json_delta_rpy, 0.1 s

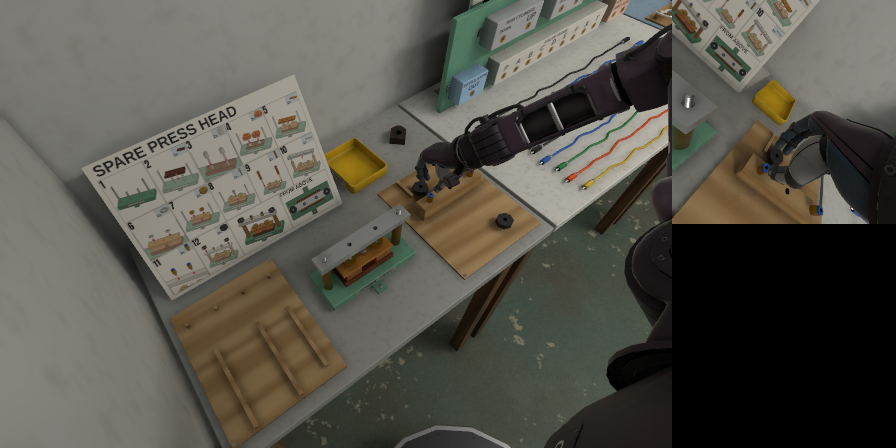R 345 -501 102, 0 0 -100, 88 -48 0, 21, tips 12 23 104, 20 57 106, 5 57 105, -8 34 55, -18 33 50. Base. Camera 245 63 741, 30 -50 -81, -90 -44 -6

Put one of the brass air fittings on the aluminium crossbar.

{"arm": {"position": {"x": 0.3, "y": -0.2, "z": -4.4}, "grip": 0.29}}
